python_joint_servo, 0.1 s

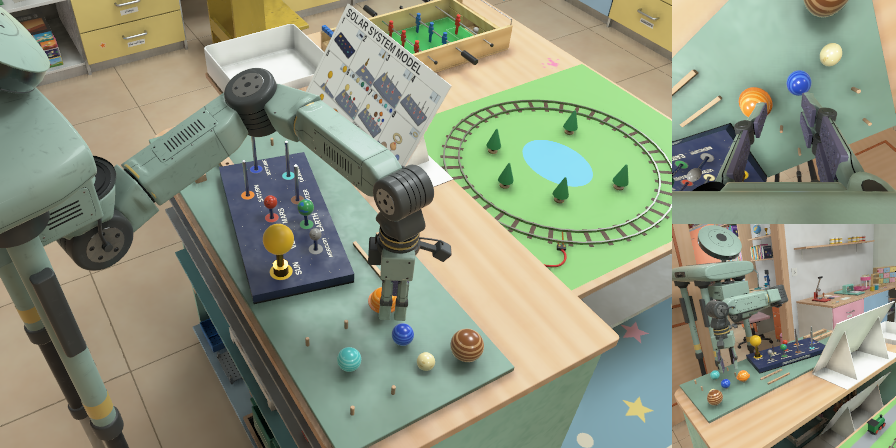R joints -1 109 87 95 71 92 -49, 571 -388 105, 0 1 -100, -71 -71 0, 44. Torso joints 578. Base. Camera -17 -914 1029, 48 55 -69, 75 -66 0
arm.servo_j([-0.016, 1.895, 1.523, 1.654, 1.238, 1.600, -0.862])
arm.gripper.move(0.044)
torso.move(0.578)
base.move(0.000, 0.000, 0.000)

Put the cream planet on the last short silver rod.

arm.servo_j([0.143, 1.876, 1.575, 1.502, 1.267, 1.589, -0.860])
